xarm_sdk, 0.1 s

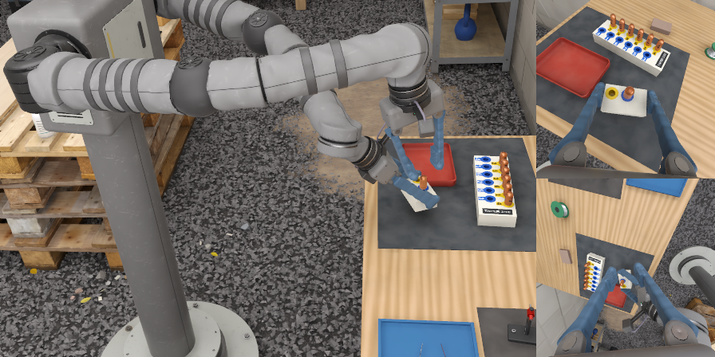R 764 -187 230, 17 14 -98, -84 -50 -22, 34. L 752 -33 61, 63 35 -69, 48 -88 0, 79. Camera 823 -1172 925, -28 76 -59, 96 28 -9
right.set_servo_cartesian([763.8, -186.6, 229.6, -167.3, 1.7, -58.5])
right.set_gripper_position(230)
left.set_servo_cartesian([752.3, -32.7, 60.9, -179.7, -46.2, 28.4])
left.set_gripper_position(543)

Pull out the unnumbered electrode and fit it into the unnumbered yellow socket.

right.set_servo_cartesian([758.9, -136.7, 227.6, -167.3, 1.7, -58.5])
left.set_servo_cartesian([751.0, -49.1, 107.0, -176.3, -50.5, 17.7])
left.set_gripper_position(476)
